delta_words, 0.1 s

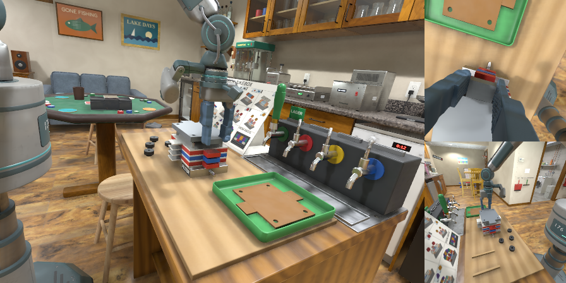R 7 173 558, 0 100 0, -88 0 -48, 39. Camera 295, 3 30 95, 99 -10 0

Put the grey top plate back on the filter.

R down 2 tipaway 0 close 10
